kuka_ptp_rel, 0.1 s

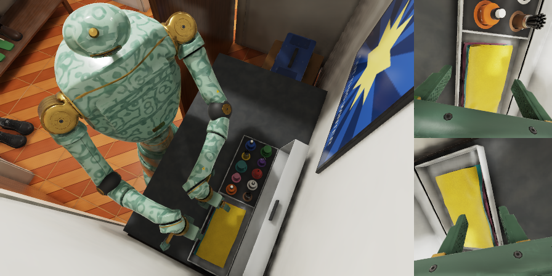R joints 32 9 -22 82 54 -107 -59, 542 -156 116, 30 13 -95, -86 -39 -33, 50. L joints 57 -3 -75 64 64 -107 27, 513 -12 116, 33 16 -93, 88 30 37, 95. Torso joints 478. Base. Camera 657 -117 1299, -30 20 -93, 65 76 -5

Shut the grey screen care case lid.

R: PTP_REL {A1 -1.91, A2 0.55, A3 0.60, A4 3.78, A5 1.63, A6 -3.72, A7 2.29}
L: PTP_REL {A1 1.28, A2 0.64, A3 -0.91, A4 1.00, A5 1.55, A6 -1.06, A7 -2.19}
L: GRIP(109.4)
